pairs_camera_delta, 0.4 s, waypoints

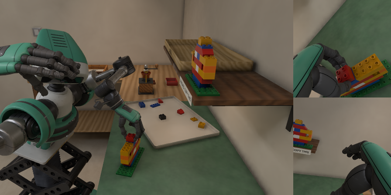R -195 -39 494, 64 54 55, 77 -43 -48, 96, tips 15 -12 123, 21 106 124, 4 106 125, -13 107 122, -28 104 102. L -63 159 913, 2 93 38, -97 -7 24, 26, tips 15 -26 124, 24 -66 125, 6 -66 125, -10 -42 56, -22 -42 51. Base. Camera 621, 1 -92 -39

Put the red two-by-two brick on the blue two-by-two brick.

R: position x=+1 y=+0 z=+0 rotation rx=-0.1 ry=+0.0 rz=+0.0 index index_x=+0 index_y=+0 index_z=+0 middle middle_x=+0 middle_y=+0 middle_z=+0 ring ring_x=+0 ring_y=+0 ring_z=+0 | L: position x=+1 y=+4 z=+3 rotation rx=+0.1 ry=+0.0 rz=+0.0 grip=-15 thumb thumb_x=+3 thumb_y=-30 thumb_z=-11 index index_x=-2 index_y=+16 index_z=-5 middle middle_x=-1 middle_y=+14 middle_z=-5 ring ring_x=+0 ring_y=+0 ring_z=+1 little little_x=+0 little_y=+0 little_z=+0 | base forward=+0 left=+0 turn_left=+0.0
